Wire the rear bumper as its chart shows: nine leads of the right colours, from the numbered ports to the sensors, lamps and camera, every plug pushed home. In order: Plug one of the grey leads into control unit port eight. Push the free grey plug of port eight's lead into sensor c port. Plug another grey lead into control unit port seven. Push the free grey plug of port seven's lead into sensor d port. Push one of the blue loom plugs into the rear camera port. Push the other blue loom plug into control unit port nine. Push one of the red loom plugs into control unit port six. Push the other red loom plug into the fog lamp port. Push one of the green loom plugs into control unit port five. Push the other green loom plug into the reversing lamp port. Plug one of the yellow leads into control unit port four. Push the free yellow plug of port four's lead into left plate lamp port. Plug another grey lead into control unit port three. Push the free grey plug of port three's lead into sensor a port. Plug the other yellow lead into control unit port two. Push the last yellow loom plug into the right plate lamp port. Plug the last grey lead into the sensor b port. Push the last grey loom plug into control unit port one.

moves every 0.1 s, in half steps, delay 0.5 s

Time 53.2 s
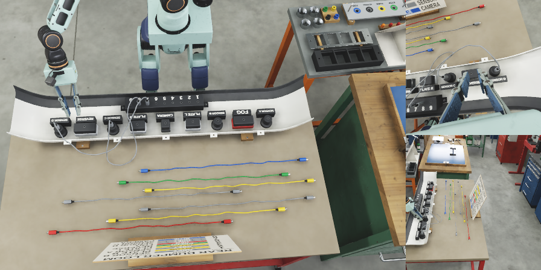C566 R400812410507589456401500484025e435705502

R631500481520526496500
R631502481522526496500e538506464
R631502481521526494500
R629502483519528494500
R633502482519528492503
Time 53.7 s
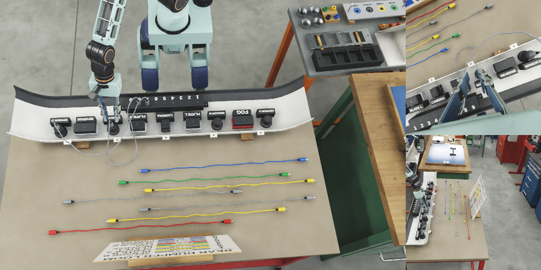C566 R438812404498597474400500510028e463696492

R633502482518528490503
R631502481518528490500
R629500481518526490500
R631502483518526488500
R631502483516528487500
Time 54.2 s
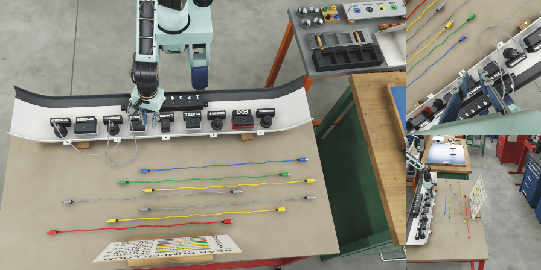C566 R474812400497600494406500534028e474700480

R631502483515528485500
R629500483515528485500e531546449
R629500481515528485500
R631500481515528483500
R631502481513528483500
